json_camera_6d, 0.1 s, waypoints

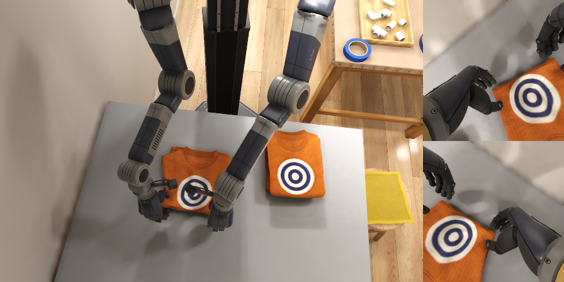R -152 212 1051, 26 5 96, -6 100 -4, 35, tips 15 22 124, 21 72 125, 4 72 125, -13 72 122, -28 74 109. L 6 231 1041, -6 0 100, 12 -99 0, 46, tips 15 -16 124, 21 -78 126, 4 -78 125, -12 -78 122, -27 -79 109. Base. Camera 1890, -1 -39 -92
{"right": {"position": [-0.152, 0.212, 1.051], "rotation": [0.964, 0.043, -0.261, -0.056, 0.998, -0.040], "gripper": 0.035, "thumb": [0.015, 0.022, 0.124], "index": [0.021, 0.072, 0.125], "middle": [0.004, 0.072, 0.125], "ring": [-0.013, 0.072, 0.122], "little": [-0.028, 0.074, 0.109]}, "left": {"position": [0.006, 0.231, 1.041], "rotation": [-0.990, -0.124, -0.062, 0.124, -0.992, 0.003], "gripper": 0.046, "thumb": [0.015, -0.016, 0.124], "index": [0.021, -0.078, 0.126], "middle": [0.004, -0.078, 0.125], "ring": [-0.012, -0.078, 0.122], "little": [-0.027, -0.079, 0.109]}, "base": [0.000, 0.000, 0.000]}

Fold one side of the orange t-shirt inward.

{"right": {"position": [-0.152, 0.211, 1.051], "rotation": [0.964, 0.043, -0.261, -0.056, 0.998, -0.040], "gripper": 0.036, "thumb": [0.014, 0.022, 0.124], "index": [0.021, 0.072, 0.125], "middle": [0.004, 0.072, 0.125], "ring": [-0.013, 0.072, 0.122], "little": [-0.028, 0.074, 0.109]}, "left": {"position": [0.007, 0.231, 1.041], "rotation": [-0.991, -0.124, -0.059, 0.124, -0.992, 0.009], "gripper": 0.047, "thumb": [0.015, -0.016, 0.125], "index": [0.021, -0.077, 0.126], "middle": [0.004, -0.078, 0.125], "ring": [-0.012, -0.078, 0.122], "little": [-0.027, -0.079, 0.109]}, "base": [0.001, -0.001, 0.000]}
